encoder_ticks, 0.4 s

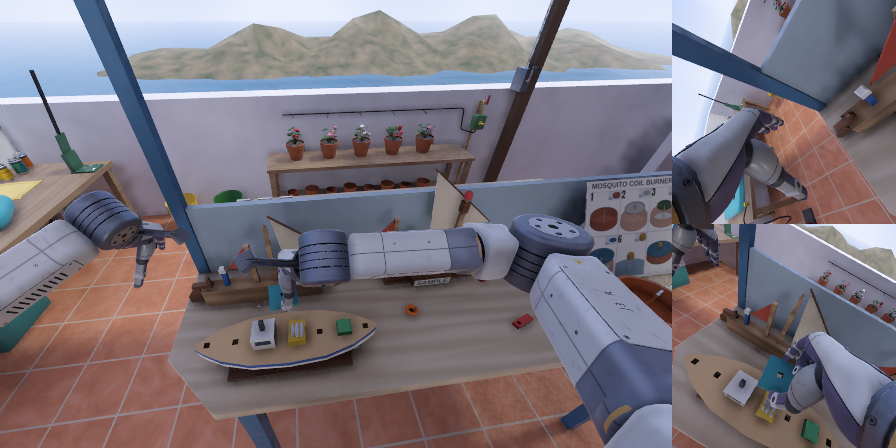R joints 80 25 -87 116 44 -76 93, 496 48 191, -3 27 -96, 99 11 0, 33, tips 15 14 124, 15 80 125, 6 44 71, -10 40 63, -20 36 59. L joints 62 54 -57 100 39 -83 33, 618 350 196, -1 32 -95, -100 -2 1, 96, tips 15 12 123, 21 -106 124, 4 -106 125, -13 -107 122, -28 -104 102. Torso joints 766. Base. Camera 136 -12 641, 78 -11 -61, -13 -99 0
2953,2332,1062,3366,2554,1182,3105,33,15,14,124,15,80,125,6,44,71,-10,40,63,-20,36,59,2753,2660,1397,3190,2496,1098,2426,96,15,12,123,21,-106,124,4,-106,125,-13,-107,122,-28,-104,102,766,0,0,2048

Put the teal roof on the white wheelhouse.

2921,2215,1030,3344,2478,1086,3240,18,15,27,122,16,67,124,6,44,71,-10,40,63,-19,36,59,2754,2658,1396,3191,2495,1097,2427,96,15,12,123,21,-106,124,4,-106,125,-13,-107,122,-28,-104,102,767,0,0,2048
